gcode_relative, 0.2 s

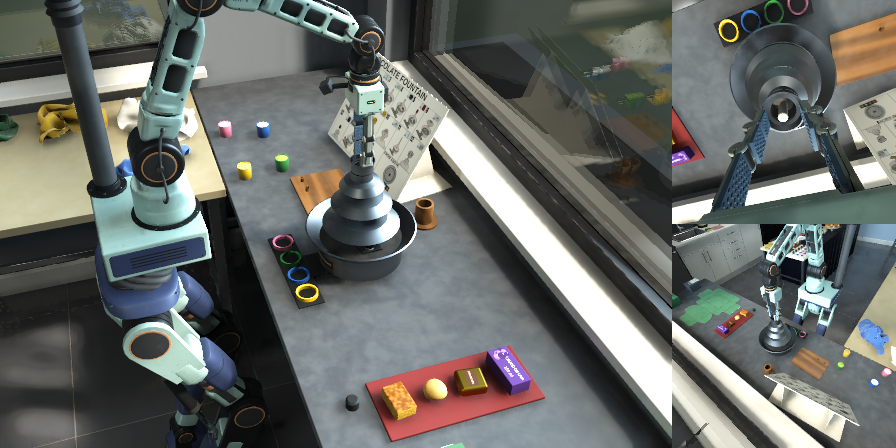R 480 -33 1070, 1 0 -100, 8 100 0, 44. Base. Camera -76 -1336 1971, 28 74 -62, 94 -35 0

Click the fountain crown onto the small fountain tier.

G91 G1 X0.1 Y0.0 Z13.1 A0.0 B0.0 C0.0 S43.5
